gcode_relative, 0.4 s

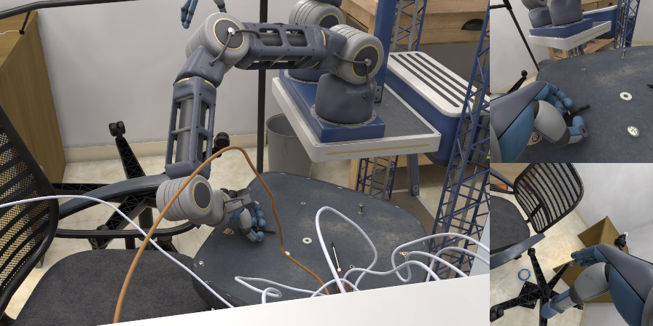R 521 7 951, 0 0 -100, 100 0 0, 81, tips 13 -10 103, 18 89 104, 3 90 105, -11 90 102. L 472 458 659, -57 19 -80, 32 95 0, 11, tips 14 -22 91, 15 -56 91, 5 -36 63, -8 -34 55. Camera 650 1224 1289, -16 -84 -51, -98 18 1

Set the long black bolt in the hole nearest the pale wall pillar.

T2 G91 G1 X-0.1 Y-0.2 Z0.5 A0.0 B0.0 C0.0 S2.3
T2 M100 (thumb) 0.0 -2.8 -0.1
T2 M100 (index) 0.7 6.2 0.5
